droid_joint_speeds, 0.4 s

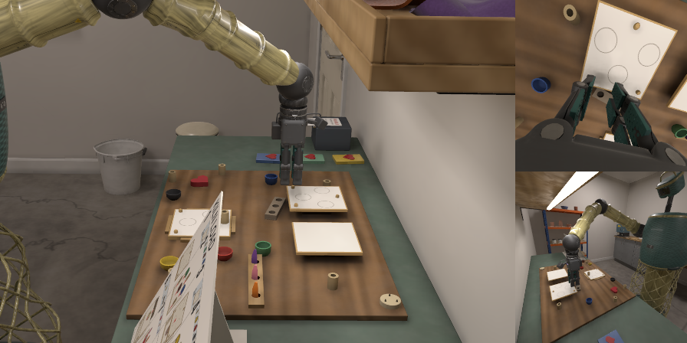R joints 115 11 40 76 -49 -58 42, 883 -43 90, 0 0 -100, -2 -100 0, 32. Torso joints 655. Base. Camera 744 -1416 660, 4 92 -38, 100 -4 2

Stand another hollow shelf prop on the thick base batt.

[-0.34, -0.37, 0.11, -0.90, 0.14, -0.33, -0.27, 0.72, -0.001, 0.000, 0.000, 0.000]
